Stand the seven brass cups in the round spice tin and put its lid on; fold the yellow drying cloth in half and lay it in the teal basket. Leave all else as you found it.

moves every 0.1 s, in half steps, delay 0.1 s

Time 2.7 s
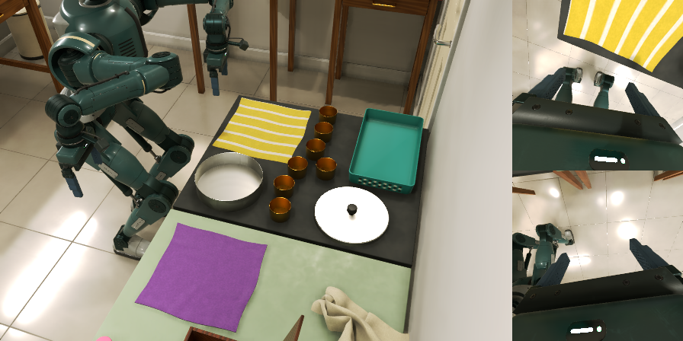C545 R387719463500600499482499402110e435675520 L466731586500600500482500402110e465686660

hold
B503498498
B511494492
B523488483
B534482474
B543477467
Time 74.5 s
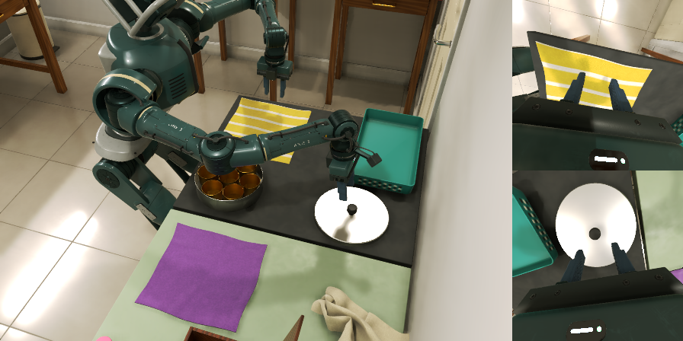C545 R554739464513599494457500410050e474693457 L511746590500600500594500466045e496691663

hold
hold
hold
R510524501498500496500
R520548502497498494500
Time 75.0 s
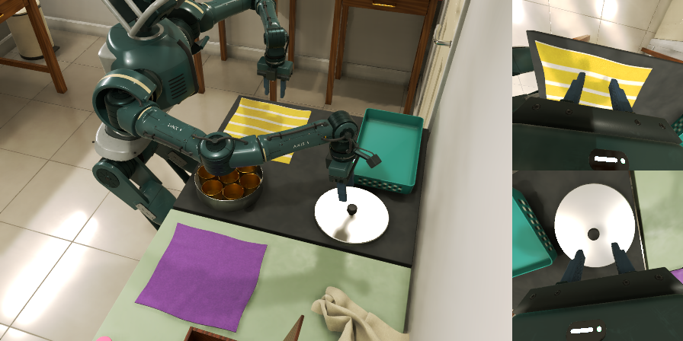C545 R554739464513599494456500410050e473693457 L511746590500600501594500466045e497691663

R522564502497498494500
R518562500
R514560497
R510550497500500498500
R506532499
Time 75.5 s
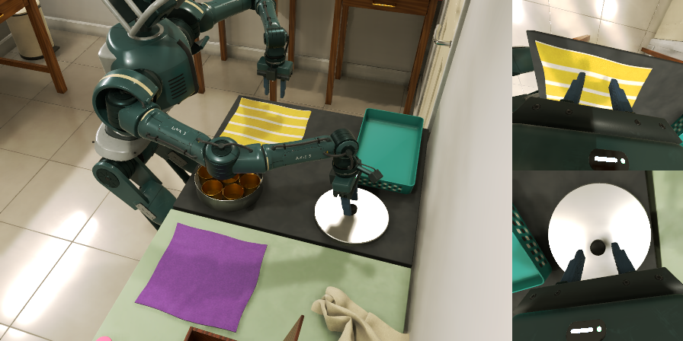C545 R559755463517598492457500410050e475700461 L511746590500600501594500466045e497691663

hold
hold
R500498500500500500460
R500498498500500500460
R500500500500500500460
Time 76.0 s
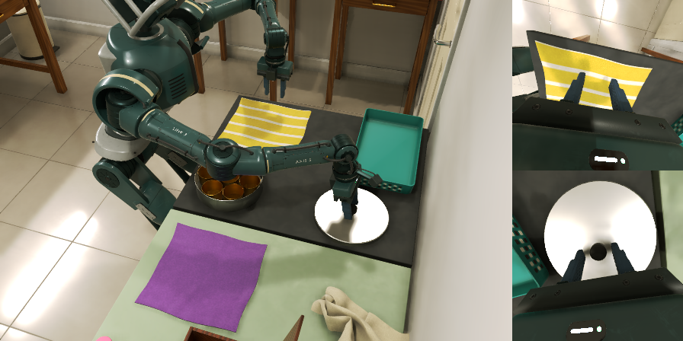C545 R559758463518598492457500410044e475702461 L511746590500600501594500466045e497691663

R500500500500500500461
hold
hold
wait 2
Re500490498
Re504480498
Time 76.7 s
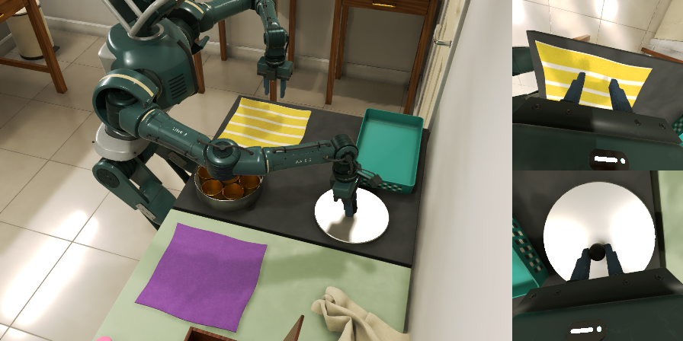C545 R559758463518598492457500410027e475701461 L511746590500600501594500466045e497691663

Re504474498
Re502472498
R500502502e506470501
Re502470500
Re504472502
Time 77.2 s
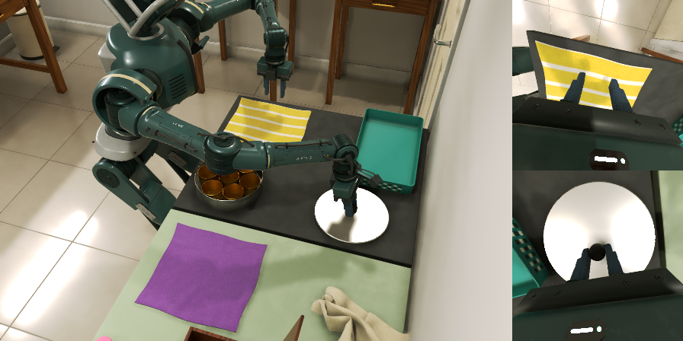C545 R559757463518598492457500410027e476695461 L511746590500600501594500466045e497691663

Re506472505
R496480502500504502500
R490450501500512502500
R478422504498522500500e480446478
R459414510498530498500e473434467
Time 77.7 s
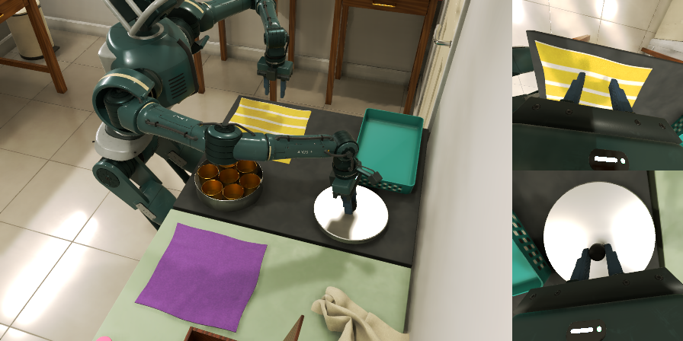C545 R559753464517598491453500412027e476687461 L511747590500600501594500466045e497690663

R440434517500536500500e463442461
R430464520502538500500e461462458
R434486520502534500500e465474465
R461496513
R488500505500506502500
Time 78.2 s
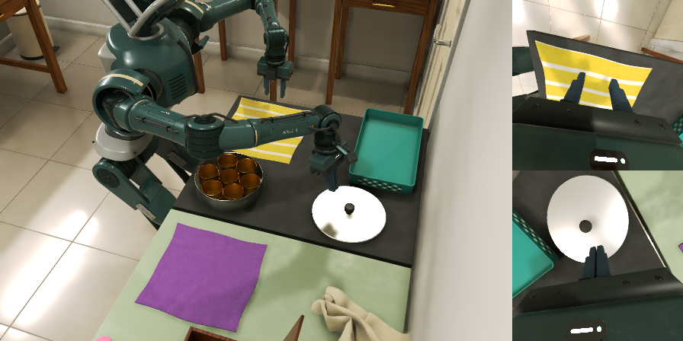C545 R545739468515598486430501429000e467675451 L511746590500600501594500466045e497691663

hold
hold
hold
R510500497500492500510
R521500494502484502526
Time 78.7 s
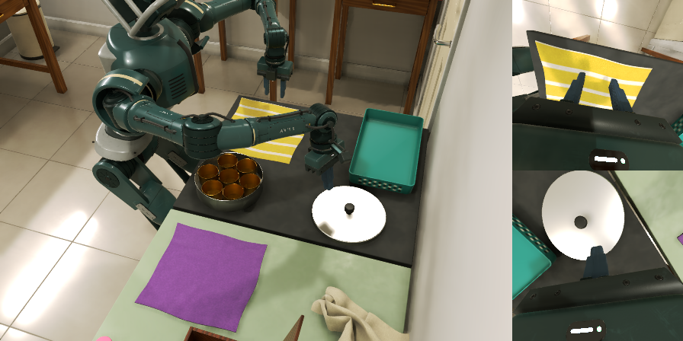C545 R543739469513598486428500431000e466674451 L511746590500600501594500466045e497691663

R529500492502476504500
R535500491502470504535
R537500491502468502500
R535502489502468502525
R529500490502476502500
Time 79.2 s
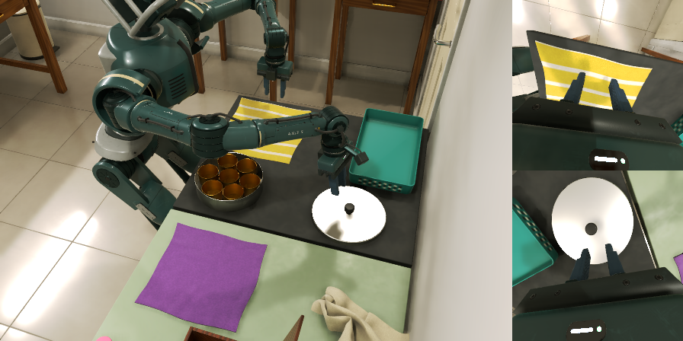C545 R551739466514599491447500415038e472678456 L511746590500600501594500466045e497691663

R521500494502482502500
R512500495
R506500499500496500500
hold
hold
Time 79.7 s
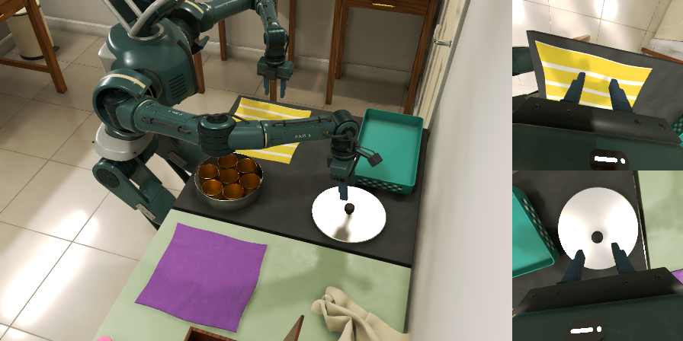C545 R555739465513599494457500410050e474680459 L511746590500600501594500466045e497691663

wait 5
R500500498
hold
hold
hold
R504518498
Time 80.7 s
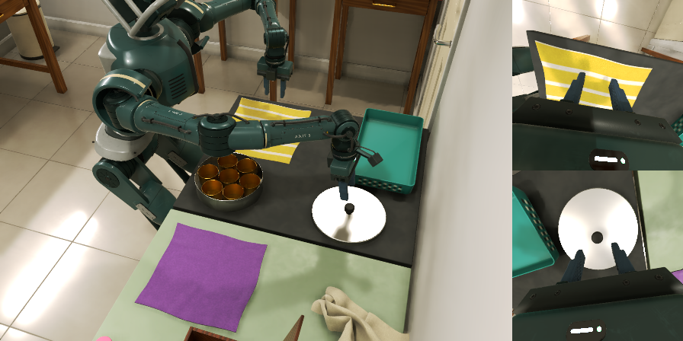C545 R555739465514599494457500410050e474680459 L511746590500600501594500466045e497691663

R506536499
R506548497
R508546497
R508546497
R508546497e509520513
